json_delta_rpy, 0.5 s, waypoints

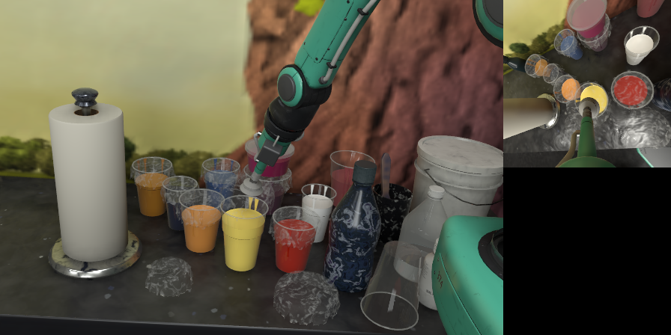R 338 -449 177, 25 -41 -88, -93 15 -34, 0. Camera 363 390 595, -3 -91 -40, -100 0 7

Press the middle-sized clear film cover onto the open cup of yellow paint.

{"arm": {"position": {"x": 3.1, "y": -5.2, "z": -8.9}, "rotation": {"roll": -0.6, "pitch": -0.4, "yaw": 0.0}}}
